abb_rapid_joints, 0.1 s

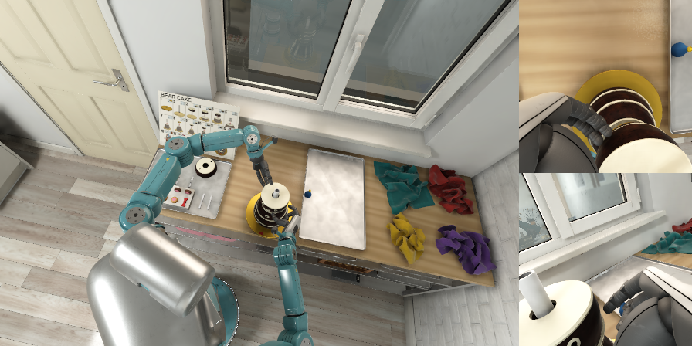R joints 54 21 -63 101 22 -45 103, 539 76 211, 9 84 -53, 99 -11 -1, 44, tips 15 6 124, 15 87 125, 7 44 74. L joints 85 45 -75 71 110 -84 108, 552 203 250, -10 -93 -36, -5 -36 93, 64, tips 15 -8 124, 24 -86 125, 6 -86 126. Torso joints 338. Base. Camera 166 -168 1263, 33 37 -87, 82 -56 7
T_ROB_R: MoveAbsJ [54.3,21.1,-63.2,100.9,22.1,-45.5,103.0], vmax, fine, tool0;
T_ROB_R: g_MoveTo 44.2;
T_ROB_R: Set_thumb [15.3,6.2,124.1];
T_ROB_R: Set_index [15.3,87.2,125.4];
T_ROB_R: Set_middle [6.6,43.5,73.9];
T_ROB_L: MoveAbsJ [85.0,45.2,-74.5,70.8,110.3,-84.5,107.5], vmax, fine, tool0;
T_ROB_L: g_MoveTo 63.8;
T_ROB_L: Set_thumb [14.9,-7.6,124.3];
T_ROB_L: Set_index [23.6,-86.3,125.3];
T_ROB_L: Set_middle [6.5,-86.4,125.5];
Set_torso [337.6];
Set_base [0.0,0.0,0.0];

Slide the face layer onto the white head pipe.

T_ROB_R: MoveAbsJ [53.5,20.2,-62.9,101.4,19.9,-47.1,104.4], vmax, fine, tool0;
T_ROB_R: g_MoveTo 43.7;
T_ROB_R: Set_thumb [15.2,6.2,124.2];
T_ROB_R: Set_index [15.3,86.8,125.4];
T_ROB_R: Set_middle [6.6,43.6,73.5];
T_ROB_L: MoveAbsJ [85.1,44.6,-74.5,70.1,110.3,-84.8,106.9], vmax, fine, tool0;
T_ROB_L: g_MoveTo 63.9;
T_ROB_L: Set_thumb [15.0,-7.4,124.3];
T_ROB_L: Set_index [24.3,-86.6,125.3];
T_ROB_L: Set_middle [6.4,-86.6,125.5];
Set_base [0.1,-0.1,0.0];
